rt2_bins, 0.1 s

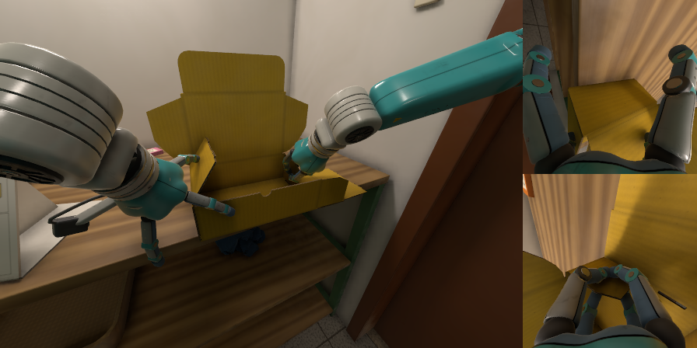R 539 -218 891, 64 11 -76, -70 50 -51, 3, tips 0 -7 121, 5 0 122, 0 10 123, -7 0 122. L 441 45 909, 58 -18 -79, 39 91 8, 126, tips 0 90 112, 90 0 112, 0 -90 112, -90 0 112. Base. Head -16 28. Camera 162 -24 1103, 85 -24 -46, -27 -96 0

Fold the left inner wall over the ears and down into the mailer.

0 128 128 128 128 128 128 255 128 128 128 128 128 128 128 128 128 128 128 128 127 127 127 127 129 129 0 128 128 128 128 128 128 128 128 128 128 128 128 128 128 128 128 128
